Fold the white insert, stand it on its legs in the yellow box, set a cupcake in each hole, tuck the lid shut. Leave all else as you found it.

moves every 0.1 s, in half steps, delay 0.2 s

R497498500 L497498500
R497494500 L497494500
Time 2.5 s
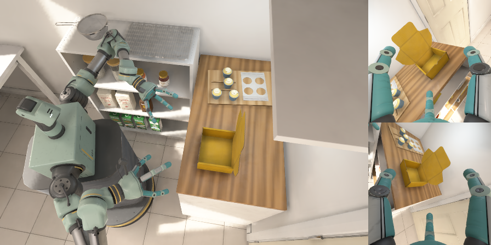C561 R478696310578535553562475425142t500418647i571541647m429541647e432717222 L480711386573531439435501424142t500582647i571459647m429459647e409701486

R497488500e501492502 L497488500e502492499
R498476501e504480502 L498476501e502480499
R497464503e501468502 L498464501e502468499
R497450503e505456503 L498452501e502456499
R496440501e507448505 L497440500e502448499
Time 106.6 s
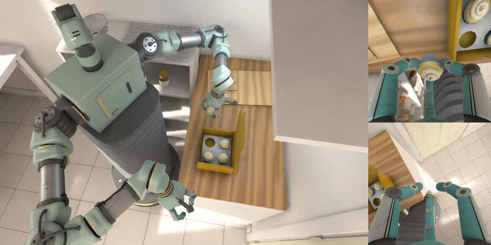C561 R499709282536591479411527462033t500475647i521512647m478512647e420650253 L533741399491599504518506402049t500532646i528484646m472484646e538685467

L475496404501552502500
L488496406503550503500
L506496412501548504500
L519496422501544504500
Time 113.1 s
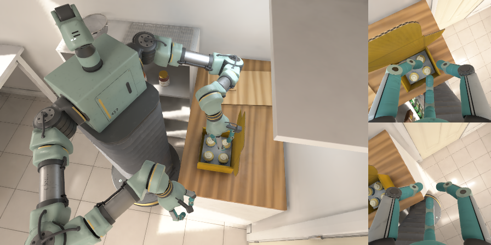C561 R499709282536591479412527462033t500475647i521512647m478512647e420650252 L538709342529591470486473405034t500525647i521487646m478488646e549682419

B494492544
B492489557
B491488567
B490487573
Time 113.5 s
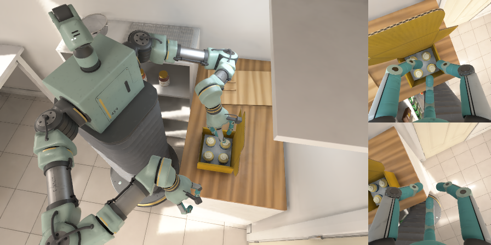C561 R506709289538591483416527454033t500475647i521512647m478512647e428650252 L540710353531591473495473404034t500525647i521487646m478488646e544682428

B490487574
B490487572
B491488567
B492490558
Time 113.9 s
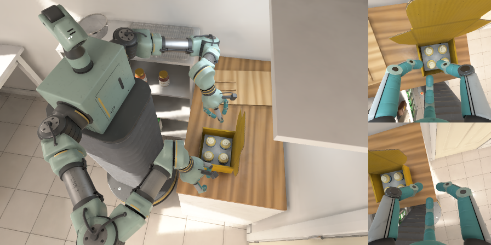C561 R518709307541591491427527437033t500475647i521512647m478512647e450650255 L537709377536591480515473405034t500525647i521487646m478488646e527682451

B493492546
B495494532
B498497516
hold
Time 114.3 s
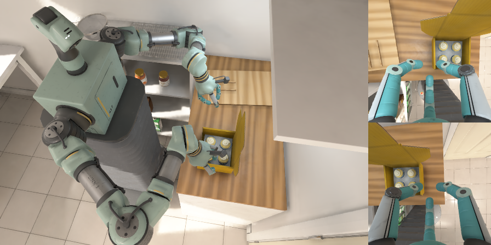C561 R525709323542591498438527426033t500475647i521512647m478512647e467650261 L533709394539591486530473409034t500525647i521487646m478488646e509682467

hold
hold
hold
hold
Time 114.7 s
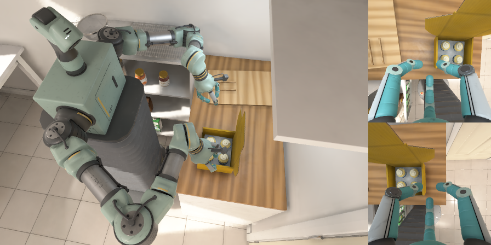C561 R526709324542591498439527425033t500475647i521512647m478512647e470650262 L533710396539591486531473409034t500525647i521487646m478488646e506682469

hold
hold
hold
R509498498501500504500 L510500500501500504500
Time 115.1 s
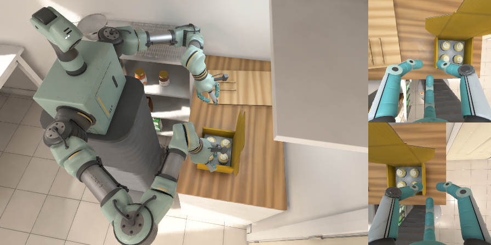C561 R525709324542591498439527425033t500475647i521512647m478512647e469650262 L532709396539591486531473409034t500525647i521487646m478488646e506682469

R523498494505498509500 L525500495500502510500
R551500489507496518500 L554504490501502520500
R576502482510496528500 L584506483500504528500
R596504478512494534500 L607510479501504536500
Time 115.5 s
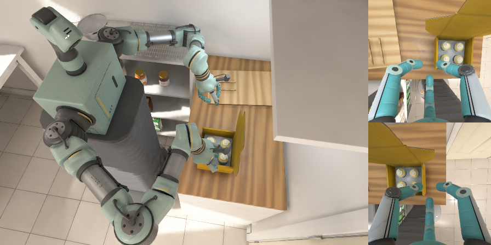C561 R527709324540592500439526425033t500475647i521512647m478512647e470650262 L535710396537592486532474409034t500525647i521487646m478488646e506682468

R606506475513494538500 L619512478500504538500e528502408
R602514476513494538500 L616514477500504538500
R589522479514494535500 L607512479499506537500
R574528483513496531500 L593510484501504533500
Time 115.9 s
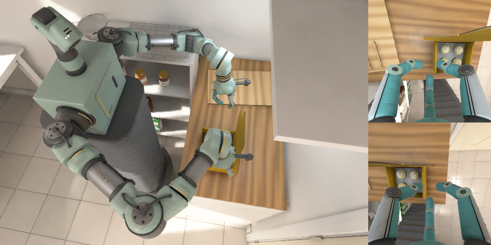C561 R540710321525597505437520425033t500475647i521512647m478512647e475652268 L548711393521597487534480408034t500525647i521487646m478488646e509682460

R554528487509496524500 L569506487500504526500
R535524492506498516500 L546504490501502517500
R516514497504498507500
hold
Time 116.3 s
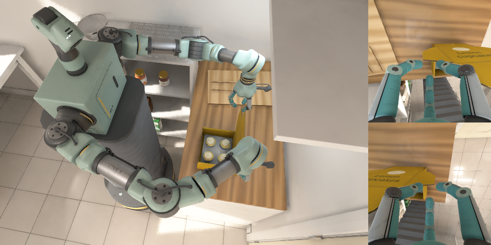C561 R553715318505599512436513424033t500475647i521512647m478512647e484656280 L565714390500599486535487407034t500525647i521487646m478488646e514678444

L500496503500500500500
R497496500 L497496503
hold
hold
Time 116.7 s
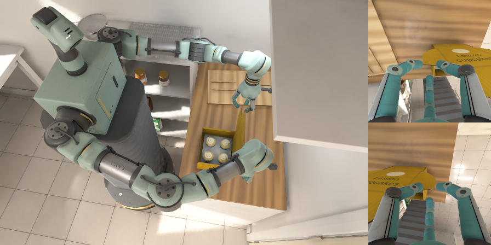C561 R555717318502599514436512424033t500475647i521512647m478512647e486658284 L567714389498599487535488407034t500525647i521487646m478488646e515677439

R498508501e507522515 L497508500e502500490
R498522504t500505500i496498500m504498500e508532516 L496522498t500496500i497502500m503501500e499516486
R496540508 L496538498t500495500m503502500e496528483
R496550511t500506500i495497500m504498500 L493548495t500495500i497502500m503502500
R496548511t500502499i498499499m501499499 L493548495t500496500i497502500m503502500
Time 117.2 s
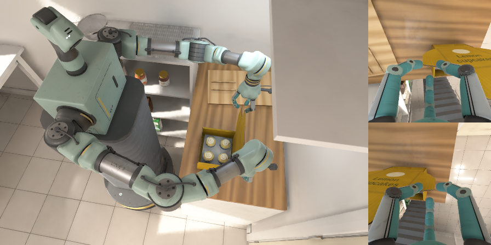C561 R555718318503599514436512424032t500476647i520512647m479512647e487659284 L567715389498599487535488407033t500524647i521488646m479488646e514677438

R495542509t500506498i492495497m508496497 L493542495i497502500m503502500
R494526505t500501500i499499500m502499500 L493526498t500498499i498501499m502501499
Rt500504499i495497498m504497498 Lt500492497i491505496m509505496
Rt500498501i503502501m499501501 L493502501t500498499i498501499m502501499
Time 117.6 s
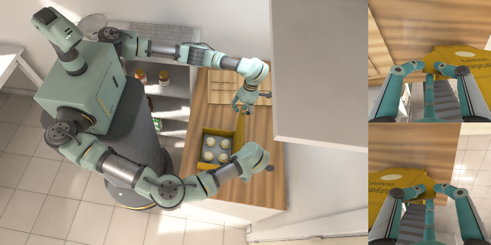C561 R555725319503599514436512424022t500482646i516509646m482510646e487665285 L567722388497599487535488407024t500519647i518490646m482490646e513683437

Lt500495498i493504497m507504497
R496498501m498501502 Lt500505502i503498503m497498503
Rt500503500i498499501m501499501 L496498501t500500502i501499503m499499503
Rt500505500m503498501 Lt500499502i500500503m500500503
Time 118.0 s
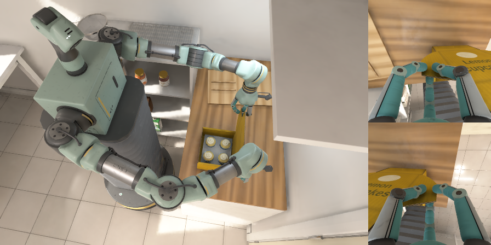C561 R555727320503599514436512424016t500484646i513508645m486508645e487666285 L567725388498599486535488407013t500514645i512493644m487493644e513684437

Rt500505500i496498500m504497500 Lt500496501i497502501m503502501
Rt500505500i496497500m505497500 Lt500495500i495503500m505503500
Rt500505500i496497500m505497500 Lt500495500i495503500m505503500
Rt500505500i496498500m505497500 Lt500494500i495503500m505503500
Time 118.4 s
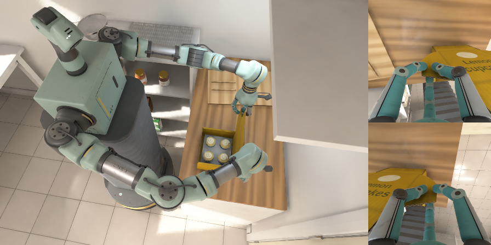C561 R555728320503599514436512424013t500487647i513507647m487507647e487666285 L567725388498599486535488407012t500513647i512493647m487493647e513684437

Rt500505500i495498500m501500500 Lt500499499i495503499m501500499
Rt500506499i495498500 Lt500496498i494503497m507504496
Rt500505498i496498498m506496497 Lt500489493i486507490m516510489
Rt500510493i488493491m516490490 Lt500482490i479511484m524514483
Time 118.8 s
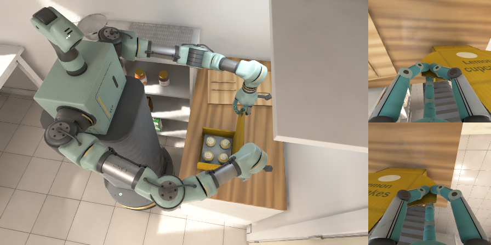C561 R555727320503599514436512424005t500491648i509505647m490506648e487666285 L567725388498599486535488407004t500509647i508496648m490494648e513684437

Rt500517489i480488484m524486483 Lt500482489i478512483m526515481
Rt500519488i478487483m526485481
Rt500513492i485492489m520489487 Li478512483m524514482
Rt500512493i486492490m519489488
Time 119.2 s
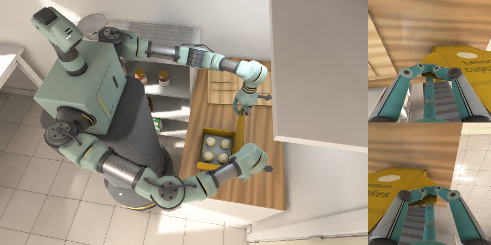C561 R555728320503599514436512424000t500493646i506503645m491505647e487666285 L567725388497599486535488407000t500507646i506497646m491495647e513684437

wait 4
R495496504 L494494502
hold
hold
R497496503 L494494502
hold
hold
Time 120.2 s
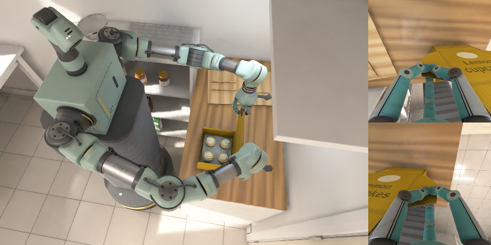C561 R555728320503599514436512424000t500493646i506503645m491505647e487666285 L566725388498599487535488407000t500507646i506497646m491495647e513684438

hold
R496498501500508500500 L496496501500494500500
R494498502500516500500 L496496501500486500500
R493500501500528500500 L494498502500474500500
R491500502500536500500 L491500502500464500500
R490500503500542500500 L488500502499458498500m524514482
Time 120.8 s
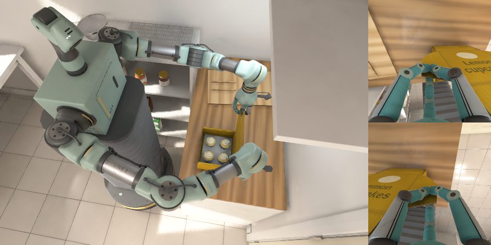C561 R555728320503599514435512425000t500493646i506503645m491505647e487666285 L566725388498599487536488407000t500507646i506497646m492495647e513684438

R487500503500546500500 L486500501499454498500
R483500504500546500500i484493490m518488488 L483498501500454500500
R481500505500546500500t500513492i483492488m519488487 L483498501500452500500
R479500507500546500500t500515491i480491486m521486485 L480498501500452500500
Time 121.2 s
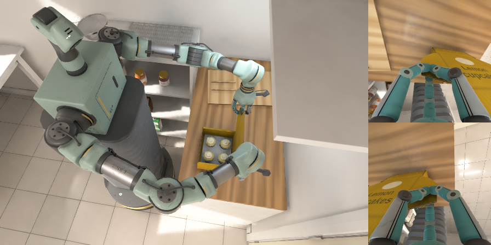C561 R554728320505599513420512441000t500493646i507502646m492506647e486665283 L565725389501599486555488417000t500506646i506498646m492494646e512685441

R481500508500548500500t500517490i478490484m522485483 L479498499500452500500
R479500509500548500500t500518489i477490483m523484482 L477498498500454500500i476510482
R479498512500548500500i477491483 L476498496500454500500m521516483
R477498513500546500500m522483482 L475498495500454500500
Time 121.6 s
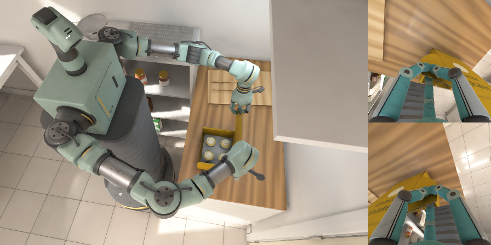C561 R551728321508599511408512462000t500494646i507501645m493506647e484664280 L563726389504599487574488434000t500506646i507499646m493494646e512686444

R479498515500546500500t500517489 L475496492498452501500i475509482
R480498516502546499500i476492483 L475496492498452501500
R481496518502546499500 L475496489498452501500
R481496521502548499500m521482482 L477494488500454500500m520517483
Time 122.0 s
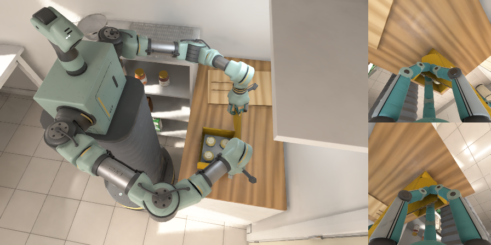C561 R548728322511599508402512486000t500494646i508501645m494506646e483662278 L560726389508599489588488454000t500506645i507499646m494493646e511685447

R481496524500548500500 L475494485499454498500
R480494526500548500500 L475492482499454498500i474508481
R482494528500546500500 L474492480500454500500
R484492528500540500500e512478521 L476492481500460500500
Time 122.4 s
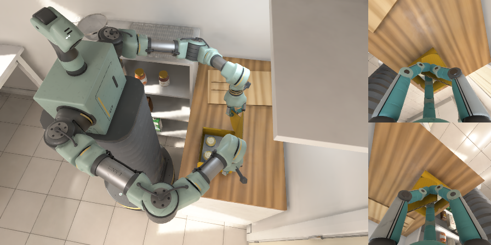C561 R546728324513599506401512512000t500494646i507502645m493506646e483660277 L557726387510599491597488477000t500506646i507499646m493494646e512684449

R488492526500532500500 L480492482500468500500
L485492489500480500500
hold
hold
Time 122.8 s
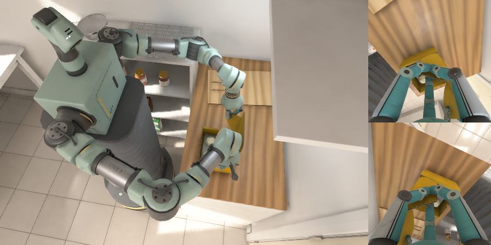C561 R544728328514599503406512533000t500494646i507502645m493505647e484656279 L554725385512599493599488499000t500506646i507498646m493495646e512682448

hold
hold
R497496505500506497500 L495496497500492500500m520516484
R495496509500514497500 L493496495499484498500
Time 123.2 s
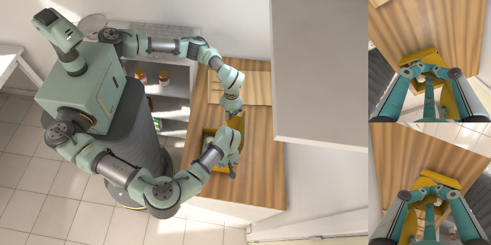C561 R543728329514599502408512538000t500494646i507502645m492505647e484655280 L553725384512599494599488504000t500506646i506498646m492495646e513682448

R493496514499524496500 L490496490499474498500
R491498518501532494500 L486496486497466497500e500502484
R490498519499536493500 L483498486497458497500
R488498520500540490500 L482500484499456496500
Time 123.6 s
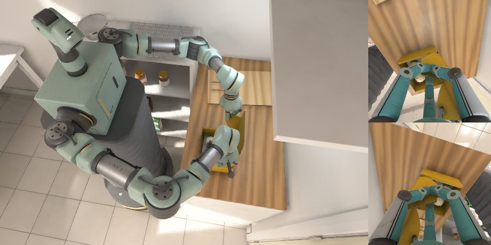C561 R543728330515599501411513543000t500494646i507502645m492505647e484655280 L553725383513599494599488510000t500506646i506498646m492495646e513681448

R488500520500540487500i476492484 L482500484498454494500
R488502520500540484500 L480500482496454493500
R488502520499540483500 L480500482495454491500i474509481
R487502521499540480500 L479502484494456489500
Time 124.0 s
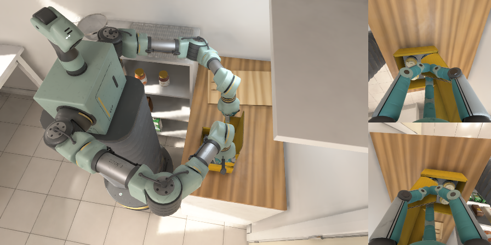C561 R542728332519598498422517560000t500494646i507502645m492505647e485652282 L551725381516599497594486532000t500507646i506498646m492495646e513680446

R484504521495536475500i476493484 L479504487494462487500m520516484
R481508518493530469500 L475506492493470485500
R476510515492522465500 L473508496495480481500
R473512512491514461500 L472510500493486479500
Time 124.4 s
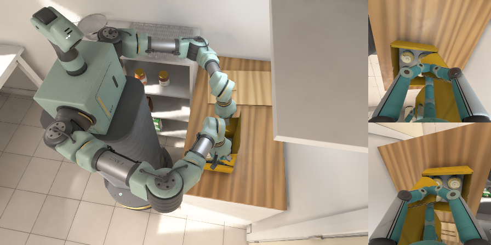C561 R541729335528596492438524575000t500494646i506502645m492505647e486650284 L548726378522598498583482554000t500507646i506498646m492495646e513679445

R472514510490508456500t500513493i482497490m515486489 L471512503494492477500
R472516507490504456500t500512493 L471514503494496477500i474509480
R475514507491502461500 L474512503495498478500
R479510507493502469500t500514492i480496488m518484486 L478508502496500483500
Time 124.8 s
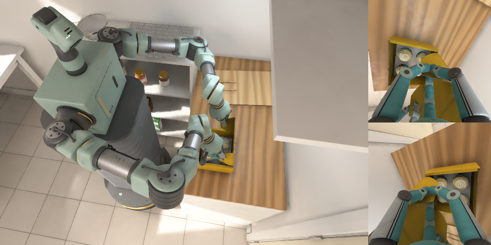C561 R538730337545588484451539578000t500493646i506502645m492505647e487650286 L545728378532595498575476562000t500507646i506498646m492495646e513681447

R487506506495502478500t500516490i478495486m520483484
Rt500518488i476493483m523482481
Rt500518489
Ri479490484
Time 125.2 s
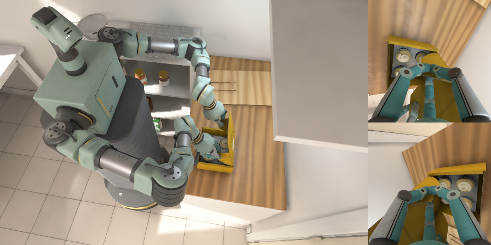C561 R535733337560578480460550577000t500493646i506502645m492505647e488653288 L542730378541591496572470563000t500507646i506498645m492495646e511685450

R496496501500500500500
hold
Rt500513493i485494490m516486488 Lm520516485
hold
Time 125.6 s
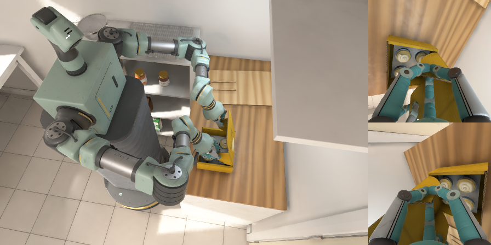C561 R535733338561576480461551577000t500493646i506501645m492505647e489654289 L542730378542591496572470563000t500507646i506498645m492495646e511685450

hold
L497498500i478511483
hold
R497498500 L497500500
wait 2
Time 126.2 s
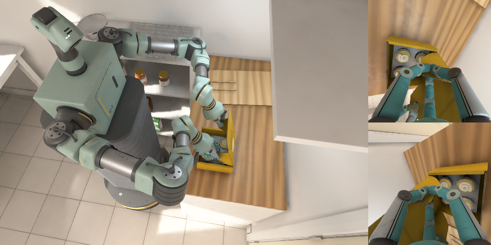C561 R535733338561577480461551577000t500493646i507501645m492505647e489654289 L542730378542591496572470563000t500507646i506499645m492495647e511685450

hold
R494500502498502494500 L493500501501502494500
R490504503496502485500 L488504502501504492500
R483512504491502474500 L481510505500506484500
R478518505488502463500 L478516508498506478500
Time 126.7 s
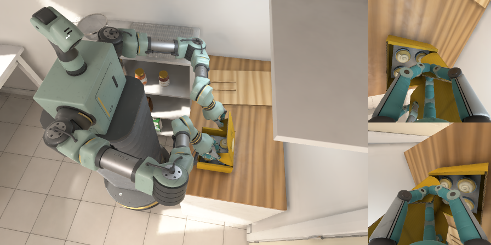C561 R535733337562576479462552577000t500493646i507501645m492505647e489654289 L542730378543590496572469562000t500507646i506499645m492495647e511685450

R475522505487500456500e510578528 L474520509498506476500
R475524505485498453500t500514491i483493489m517486487e504600520 L474522509498506473500
R476524502483494451500t500515491i482493488m518485486e489624506 L475524507500508472500
R476526499482492453500t500513492i485494490m516486488e477634498 L475524507500510472500
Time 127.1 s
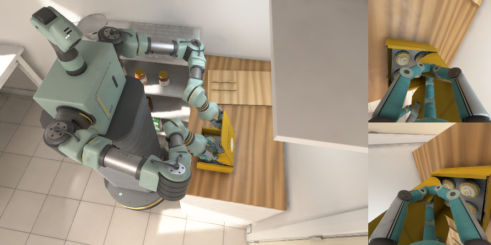C561 R532736338574562475473562573000t500493646i507501645m492505647e490660293 L539733379552585494570462560000t500507646i506499645m492495647e509689452

R477526498482490453500t500515491i482493488m518485486 L476526509503512472500
R479524497480490454500t500516490i481492487m519485485e465618495 L479524509504512473500
R482520497483490460500t500518489i479491485m521483483e466596497 L484522508504512476500
R485516497485492469500t500513492i485494490m516486488e471574496 L486518509503510482500
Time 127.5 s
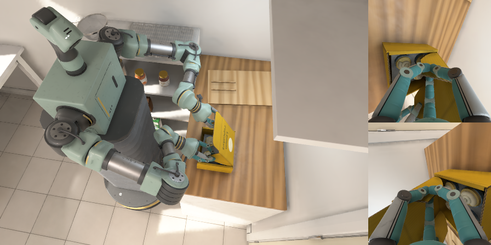C561 R530740338588540474487574566000t500493646i507501645m492505647e488680293 L536737380564576491567451556000t500507646i506499645m492495647e506695455

R489508499489494478500 L491510505503506487500
R492504499
hold
hold
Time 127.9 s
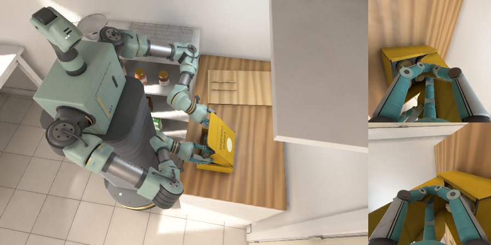C561 R528742337594523475497580560000t500492646i507501645m492505647e483693292 L534739381570570489564444552000t500507646i506499645m492496647e503700457

hold
L498498501
Lt500487492i483508488m515512489
Lt500495498i494503497m505504497
Lt500501500i501500500m499500500
Lt500502500i502499500m498499500
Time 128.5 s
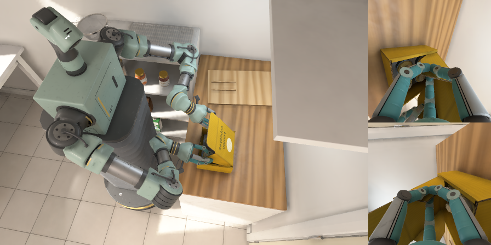C561 R528742337595521476498580560000t500492646i507501645m492505647e482695292 L534739382571570489564443552000t500507646i507499646m492495647e503700457

Lt500503500i502498500m498499500
Lt500503499i503497499m497498499
Lt500507500i507493500m494496500
Rm516487488 Li508492501m495497500
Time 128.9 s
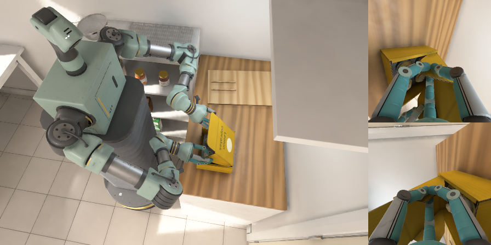C561 R528742337595521476498580560000t500492646i507501645m492504647e482694292 L534739382571570489564443552006t500511646i509498646m489494647e503700457

Li507491501m497498500
Lt500502500i505493501
L494496499
L488490502i499500500
